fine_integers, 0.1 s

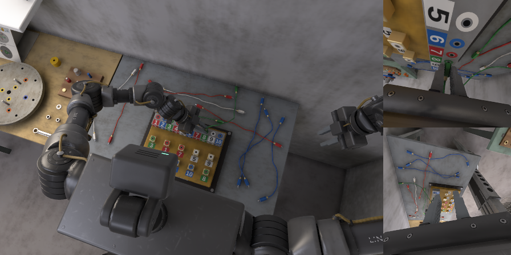R 412 -380 407, -13 28 -95, -91 -42 0, 26. L 421 4 91, 0 -69 -72, 100 -1 1, 13. Base. Camera 83 -101 1238, 27 13 -95, 32 -95 -4
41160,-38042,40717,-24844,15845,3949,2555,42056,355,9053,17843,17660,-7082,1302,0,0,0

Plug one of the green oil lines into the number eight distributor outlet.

41313,-38090,40656,-24841,15842,3952,2555,42068,335,8151,17914,17770,-7002,0,-9,0,-1
